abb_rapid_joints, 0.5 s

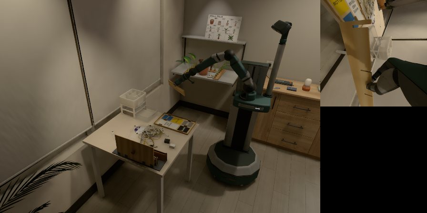R joints 85 32 96 2 -64, 94 -675 229, -50 -49 -71, 78 -62 -12, 0, tips 16 38 124, 17 53 125, 7 44 65. Torso joints 583. Base. Camera 1977 7 1151, -78 -36 -51, -41 91 0
MoveAbsJ [85.1,32.3,96.1,1.5,-64.4], vmax, fine, tool0;
g_MoveTo 0.0;
Set_thumb [15.6,38.1,124.4];
Set_index [16.6,53.1,125.0];
Set_middle [6.6,44.0,65.2];
Set_torso [582.9];
Set_base [0.0,0.0,0.0];

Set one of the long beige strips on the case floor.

MoveAbsJ [73.2,32.0,102.9,-7.6,-63.1], vmax, fine, tool0;
g_MoveTo 0.3;
Set_thumb [15.3,45.0,122.6];
Set_index [17.6,45.0,122.0];
Set_middle [6.6,45.0,64.2];
Set_base [-0.2,0.0,0.0];
